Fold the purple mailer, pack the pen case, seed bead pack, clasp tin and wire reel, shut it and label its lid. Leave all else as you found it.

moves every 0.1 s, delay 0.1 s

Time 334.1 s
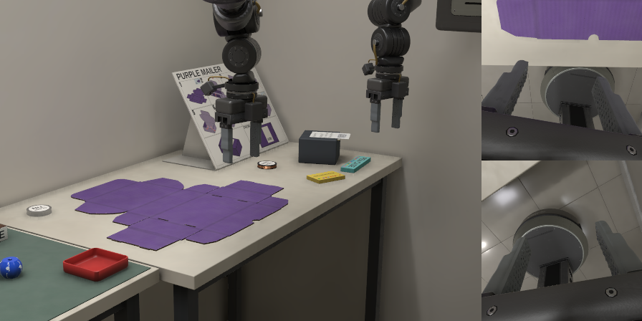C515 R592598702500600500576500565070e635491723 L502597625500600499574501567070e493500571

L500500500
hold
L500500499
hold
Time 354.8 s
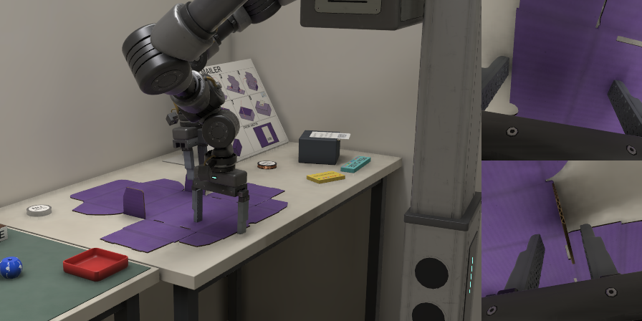C515 R474626688509599494556500583040e510517713 L489636627498600501418498557107e462540579

hold
R499500501500500500494 L500507500500500500494
hold
hold
R500501500500500500494 L500507500499500499494
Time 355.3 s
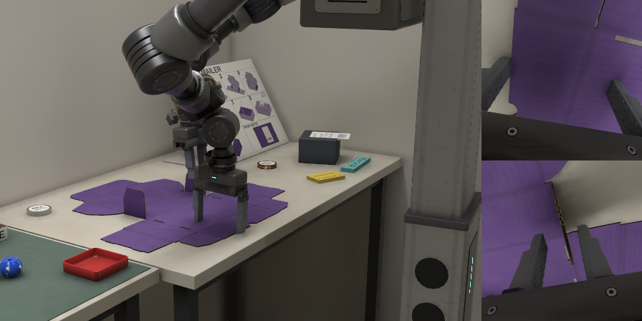C515 R474625688508599494556500583034e510517713 L489636627498600501418497557103e462540579

hold
R500501500500500500494 L500507500500500499494
hold
R499501501499500499494
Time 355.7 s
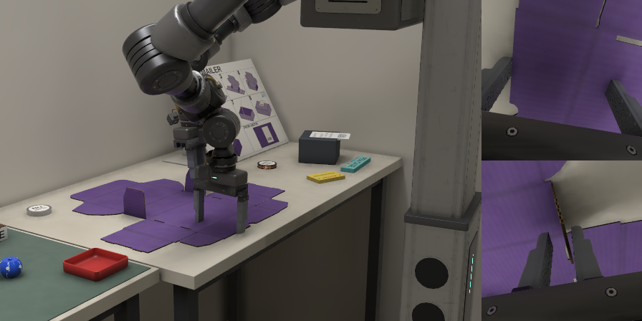C515 R474625688508600494556500583022e510517713 L489636627498600501418497557101e462540578

hold
R499501501500500500494 L500507500499499500494
hold
R499501501500500500497
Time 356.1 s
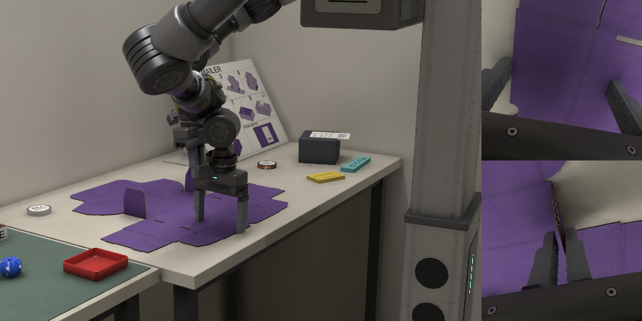C515 R474625688508599494556500583010e510517713 L489636627498600501418497557099e463540579

L499507501
R499500500500500500497
L499507501500499499494
hold
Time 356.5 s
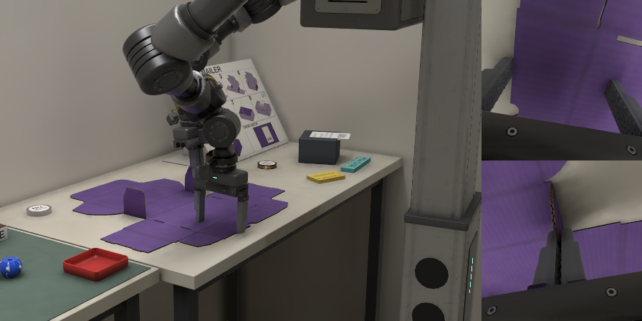C515 R474625688508599494556500583002e510517713 L489636627498600501418497557099e463540579

hold
hold
R499501501500500499504
hold
hold
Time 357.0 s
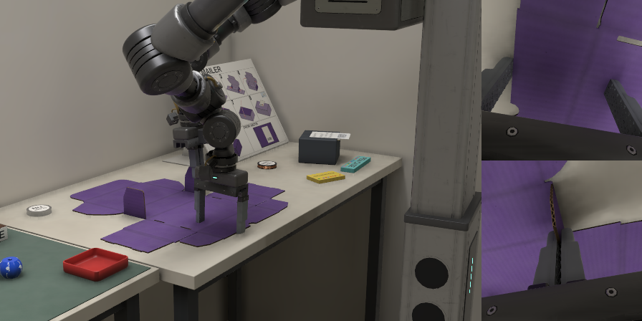C515 R474626688509599494557500582002e510517713 L489636627498600501418497557098e463540578

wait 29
R500500500500500501500 L498507501
R502499498502500503500 L497508502
R506498496503500505500 L497508502499499499500
R509497494504500506500 L497507502498499498500
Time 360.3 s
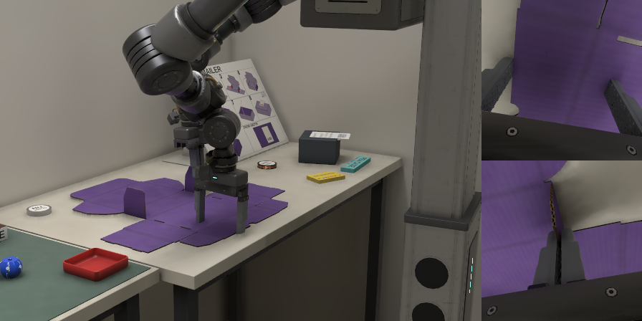C515 R475625688505600497557500582002e511517716 L489636627498600501418498557098e463540579

R512498491505499507500 L497506502497499496504
R513500488506499508500 L497506502497498495490
R515502487505499509500 L497505502496498494500
R516505486505499509500 L497504502496498494500
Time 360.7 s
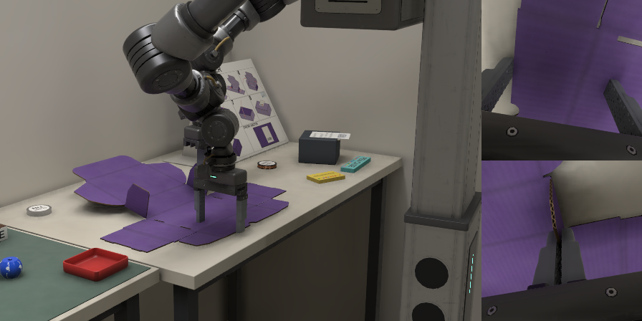C515 R479624686492599506557499582003e514517720 L489636627500600499418501558097e462539580

R516509486505499508500 L496503502495498492500
R515512487506498508500 L496502503493498490504
R514515488506498509500 L495500503491498487500
R512517489505499509504e503517489 L494499504489498485500
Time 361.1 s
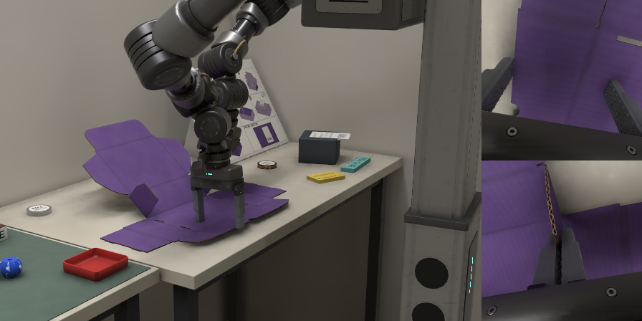C515 R484625682480597515558499582003e515520719 L489635627508599494419510557097e462538582

R510517491505499508500 L493499504488499484500
R507517493505498507500 L493500505489499483500
R505518494504498506500 L495498503492499488500e509491528
R503518496503499505500 L495497503e501490515
